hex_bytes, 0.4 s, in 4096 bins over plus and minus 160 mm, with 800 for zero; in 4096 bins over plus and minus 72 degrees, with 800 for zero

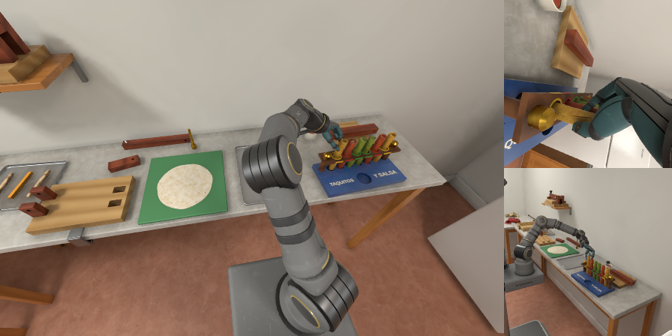R 309 486 513, 56 71 -43, 63 -2 78, 11, tips 12 23 104, 13 55 106, 5 37 56. Base. Head -10 50. Camera 630, 0 77 64, 100 0 0

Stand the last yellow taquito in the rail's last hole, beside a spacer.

8517FD849800800800FFF800800800800800800800800800800800800800800
